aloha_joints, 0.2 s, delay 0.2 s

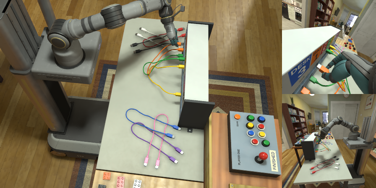R joints 3 60 54 77 93 -90 -19, 560 140 180, 41 0 -91, 0 -100 0, 5, tips 13 26 104, 13 50 106, 6 37 55. Torso joints 584. Base. Camera 491 -824 1262, -6 51 -86, 99 12 0
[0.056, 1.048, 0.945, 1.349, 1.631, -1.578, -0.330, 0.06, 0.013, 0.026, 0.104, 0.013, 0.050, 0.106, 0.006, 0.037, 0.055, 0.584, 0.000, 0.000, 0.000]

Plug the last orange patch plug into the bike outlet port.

[0.034, 1.081, 0.928, 1.276, 1.618, -1.570, -0.369, 0.00, 0.014, 0.032, 0.103, 0.014, 0.045, 0.104, 0.006, 0.037, 0.055, 0.584, 0.000, 0.000, 0.000]
